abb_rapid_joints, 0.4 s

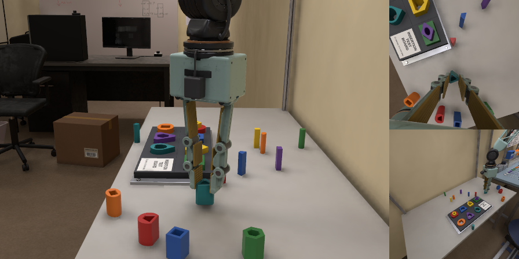R joints 0 25 122 0 33 -30, 641 -3 66, 0 0 -100, 49 -87 0, 30. Torso joints 30. Base. Camera 246 -591 378, 51 81 -29, 85 -53 1
MoveAbsJ [0.3,25.4,122.0,0.0,32.7,-29.9], vmax, fine, tool0;
g_MoveTo 30.4;
Set_torso [29.9];
Set_base [0.0,0.0,0.0];

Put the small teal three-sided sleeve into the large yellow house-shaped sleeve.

MoveAbsJ [-5.1,24.2,115.7,0.2,40.0,-31.7], vmax, fine, tool0;
g_MoveTo 20.2;
